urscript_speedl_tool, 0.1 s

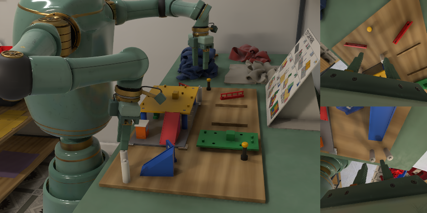R -118 436 824, -18 98 -6, 27 -1 -96, 37. L 147 392 1383, -1 100 -1, 51 0 -86, 58. Base. Camera 1338, -2 38 92, 100 4 0

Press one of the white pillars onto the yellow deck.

speedl(in_tool([0.000, 0.000, 0.000, 0.00, 0.00, 0.00]), a=5) # right
rq_move(169) # right
speedl(in_tool([0.000, 0.000, 0.000, 0.00, 0.00, 0.00]), a=5) # left
rq_move(121) # left
set_base([0.000, 0.000, 0.00])
